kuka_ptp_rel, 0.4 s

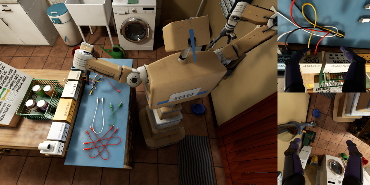R joints 11 131 7 129 -73 42 44, 227 -439 265, 0 0 -100, 0 100 0, 126, tips 0 -74 146, 0 74 147. L joints -37 121 10 94 -66 9 105, 307 613 103, -5 27 -96, -99 9 8, 89, tips 0 56 146, 0 -50 147. Torso joints 567. Base. Camera -453 344 1077, 47 -9 -88, -24 -97 -3

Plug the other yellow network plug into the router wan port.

R: PTP_REL {A1 0.19, A2 -0.04, A3 -0.06, A4 0.11, A5 -0.06, A6 0.02, A7 0.01}
L: PTP_REL {A1 6.53, A2 -6.36, A3 -1.68, A4 0.49, A5 -4.16, A6 0.56, A7 9.46}
L: GRIP(60.4)
L: SET_thumb({thumb_x 0.0, thumb_y -10.2, thumb_z 0.3})
L: SET_index({index_x 0.0, index_y 14.2, index_z 0.1})
